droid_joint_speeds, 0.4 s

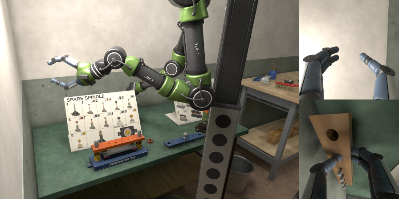R joints 14 7 56 -47 -18 -109, 555 -347 820, 27 4 -96, -73 66 -18, 15, tips 0 -20 145, 12 12 146, -12 10 146. L joints 18 -20 139 0 -66 0, 512 354 1285, 96 29 4, 4 1 -100, 50, tips 0 35 145, 12 -33 146, -12 -33 147. Torso joints 837. Base. Camera -31 983 1489, 25 -90 -37, -96 -28 4

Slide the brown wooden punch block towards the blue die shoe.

[-0.02, -0.16, 0.19, 0.03, -0.03, -0.03, 1.00, 0.000, 0.015, -0.008, 0.000, -0.012, -0.007, 0.000, -0.012, -0.004, 0.00, 0.00, 0.00, 0.00, 0.00, 0.00, 0.60, 0.000, 0.000, 0.000, 0.000, 0.000, 0.000, 0.000, 0.000, 0.000, 0.000, 0.000, 0.000, 0.000]
